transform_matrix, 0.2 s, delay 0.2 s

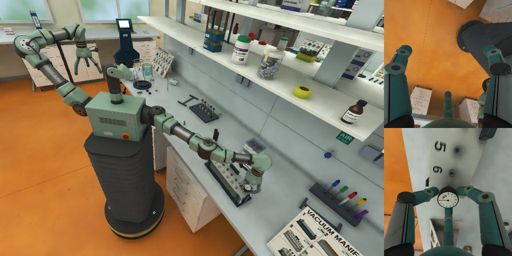R -204 -799 1034, 0 1 -100, 28 -96 -1, 41, tips 0 -29 146, 25 13 146, -24 16 146. L 319 320 1366, 0 0 -100, 0 -100 0, 142, tips 0 82 147, 71 -41 147, -71 -41 147. Base. Camera -778 -433 1903, 77 0 -64, 9 -99 11
right matrix: 0.959 0.284 0.000 -0.204 0.284 -0.959 0.008 -0.799 0.002 -0.007 -1.000 1.034; gripper: 0.041; thumb: 0.000 -0.029 0.146; index: 0.025 0.013 0.146; middle: -0.024 0.016 0.146
left matrix: 1.000 0.001 -0.001 0.319 0.001 -1.000 -0.001 0.320 -0.001 0.001 -1.000 1.366; gripper: 0.142; thumb: 0.000 0.082 0.147; index: 0.071 -0.041 0.147; middle: -0.071 -0.041 0.147
base: 0.000 0.000 0.000

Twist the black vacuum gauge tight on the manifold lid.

right matrix: 0.959 0.283 0.000 -0.203 0.283 -0.959 0.008 -0.799 0.002 -0.008 -1.000 1.037; gripper: 0.045; thumb: 0.000 -0.031 0.146; middle: -0.026 0.016 0.146
left matrix: 1.000 0.001 -0.001 0.319 0.001 -1.000 0.000 0.319 -0.001 0.000 -1.000 1.366
